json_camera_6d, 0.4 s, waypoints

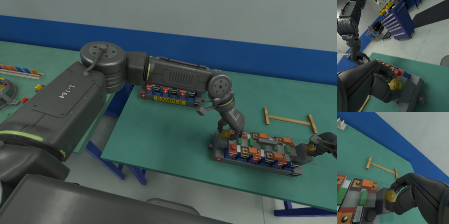R 472 124 502, -1 57 82, 67 -60 43, 22, tips 12 22 104, 20 57 105, 5 56 104, -9 35 48, -18 34 43. L 202 75 536, 0 57 82, -79 -51 35, 22, tips 14 -22 104, 20 -57 105, 5 -56 105, -9 -34 48, -18 -34 43. Base. Head 12 55. Camera 1465, 0 -57 -82
{"right": {"position": [0.472, 0.124, 0.502], "rotation": [-0.739, -0.557, 0.379, 0.673, -0.602, 0.430], "gripper": 0.022, "thumb": [0.012, 0.022, 0.104], "index": [0.020, 0.057, 0.105], "middle": [0.005, 0.056, 0.104], "ring": [-0.009, 0.035, 0.048], "little": [-0.018, 0.034, 0.043]}, "left": {"position": [0.202, 0.075, 0.536], "rotation": [-0.618, 0.646, -0.448, -0.786, -0.510, 0.350], "gripper": 0.022, "thumb": [0.014, -0.022, 0.104], "index": [0.020, -0.057, 0.105], "middle": [0.005, -0.056, 0.105], "ring": [-0.009, -0.034, 0.048], "little": [-0.018, -0.034, 0.043]}, "base": [0.000, 0.000, 0.000], "head": [0.211, 0.959]}

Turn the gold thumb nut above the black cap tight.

{"right": {"position": [0.472, 0.123, 0.502], "rotation": [-0.562, -0.680, 0.471, 0.827, -0.460, 0.322], "gripper": 0.007, "thumb": [0.015, 0.037, 0.100], "index": [0.019, 0.049, 0.103], "middle": [0.005, 0.051, 0.103], "ring": [-0.009, 0.036, 0.047], "little": [-0.018, 0.035, 0.043]}, "left": {"position": [0.202, 0.076, 0.535], "rotation": [-0.775, 0.519, -0.360, -0.631, -0.634, 0.447], "gripper": 0.007, "thumb": [0.012, -0.039, 0.099], "index": [0.019, -0.048, 0.103], "middle": [0.005, -0.048, 0.102], "ring": [-0.008, -0.035, 0.047], "little": [-0.017, -0.034, 0.044]}, "base": [0.000, 0.000, 0.001], "head": [0.213, 0.959]}
